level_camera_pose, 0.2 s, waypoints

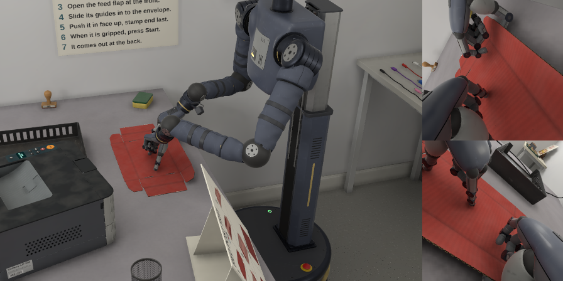R -137 1167 1959, -10 99 -3, -94 -11 -32, 29, tips 16 17 107, 16 78 107, 6 44 74, -10 40 66, -22 39 60. L -172 1164 1808, -27 96 -10, 29 -2 -96, 62, tips 11 4 125, 10 -102 124, 6 -44 66, -10 -42 59, -21 -41 53. Base. Camera 1176, 2 51 86, 100 -3 0
R466792740490599497406489468029t500500500i500500500m500500500r500500500l500500500 L457791702473596490529498404062t500500500i500500500m500500500r500500500l500500500 B500500500

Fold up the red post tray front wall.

R461788738490599497406489468029 L458795702477596488528495404058t504498501i504506503m500500501r500501502l500501502
